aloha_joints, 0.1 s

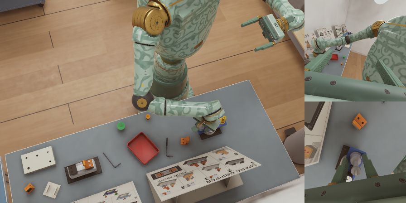R joints 37 39 -50 98 89 -116 -20, 424 -241 971, 0 0 -100, -98 -19 0, 35. L joints 39 40 -32 114 -71 84 -77, 326 65 1299, -37 -93 -7, -93 36 9, 110. Torso joints 495. Base. Camera 530 -770 2288, -25 31 -92, 69 72 5
[0.684, 0.691, -0.564, 1.989, -1.245, 1.462, -1.352, 1.00, 0.650, 0.674, -0.868, 1.707, 1.556, -2.023, -0.343, 0.32, 0.495, 0.000, 0.000, 0.000]

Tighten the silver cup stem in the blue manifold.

[0.684, 0.691, -0.564, 1.989, -1.245, 1.462, -1.353, 1.00, 0.648, 0.671, -0.863, 1.708, 1.555, -2.028, -0.831, 0.32, 0.495, 0.000, 0.000, 0.000]
